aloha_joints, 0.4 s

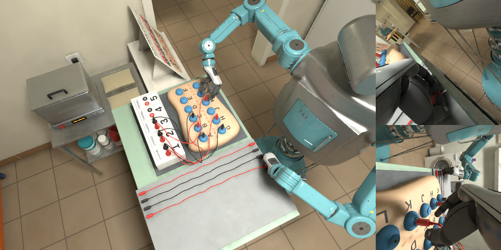R joints 93 107 -101 114 137 -55 -130, 356 -399 971, 58 15 -80, -21 98 3, 17, tips 15 25 125, 15 70 126, 7 43 74. L joints 45 27 -60 115 73 -79 -42, 317 21 856, 0 0 -100, 36 93 0, 1, tips 18 -35 106, 19 -57 107, 7 -44 63. Torso joints 304. Base. Camera 757 87 1896, -22 -39 -89, -83 56 -3
[0.781, 0.478, -1.039, 2.002, 1.267, -1.381, -0.734, 0.01, 0.018, -0.035, 0.106, 0.019, -0.057, 0.107, 0.007, -0.044, 0.063, 1.628, 1.864, -1.757, 1.998, 2.398, -0.965, -2.267, 0.18, 0.015, 0.025, 0.125, 0.015, 0.070, 0.126, 0.007, 0.043, 0.074, 0.304, 0.000, 0.000, 0.000]

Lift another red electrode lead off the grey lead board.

[0.836, 0.471, -1.009, 2.055, 1.290, -1.420, -0.682, 0.01, 0.018, -0.043, 0.102, 0.020, -0.050, 0.102, 0.007, -0.044, 0.063, 1.651, 1.923, -1.611, 2.040, 2.395, -1.084, -2.143, 0.18, 0.015, 0.024, 0.125, 0.015, 0.070, 0.125, 0.007, 0.043, 0.074, 0.304, 0.000, 0.000, 0.000]
